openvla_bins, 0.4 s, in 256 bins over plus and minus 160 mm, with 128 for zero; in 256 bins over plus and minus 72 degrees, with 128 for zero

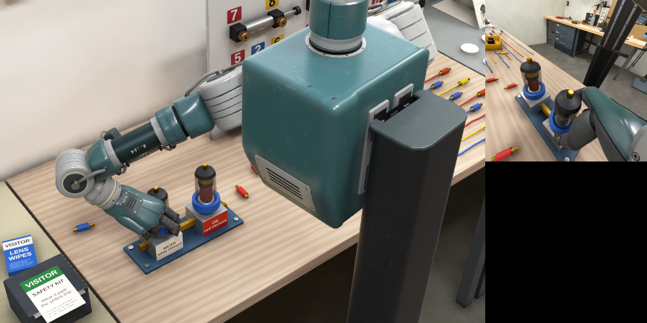R -169 122 1525, 20 43 88, 90 28 -34, 52, tips 15 12 124, 24 79 126, 6 79 125, -10 40 59, -21 39 53. Base. Camera 1136, 1 -78 -63

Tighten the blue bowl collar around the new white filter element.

127 128 130 127 190 179 98 128 131 127 128 126 128 128 127 128 128 129 127 128 129 127 128 128 128
